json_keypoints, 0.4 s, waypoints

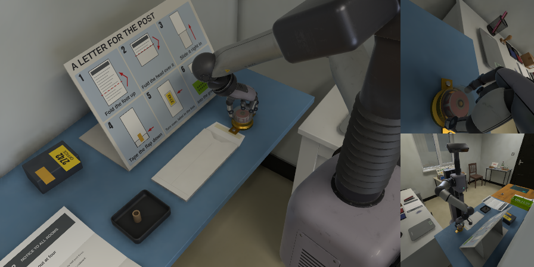R 489 -268 39, 0 0 -100, -53 -85 0, 31, tips 12 9 104, 12 69 105, 6 37 53, -9 35 47. Base. Camera -76 388 846, 52 -46 -72, -69 -72 -4
{"arm": {"points": [488.8, -268.7, 158.5, 502.6, -246.8, 38.6, 475.2, -290.1, 38.5], "thumb": [11.7, 9.4, 104.4], "index": [11.6, 69.0, 105.2], "middle": [5.7, 37.4, 53.2], "ring": [-8.5, 35.4, 47.1]}, "base": [0.0, 0.0, 0.000]}

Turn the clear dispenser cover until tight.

{"arm": {"points": [488.3, -266.7, 157.2, 506.3, -267.4, 37.2, 470.6, -265.8, 37.2], "thumb": [15.9, 47.7, 92.5], "index": [18.0, 29.9, 91.1], "middle": [5.7, 37.5, 53.2], "ring": [-8.5, 35.4, 47.0]}}
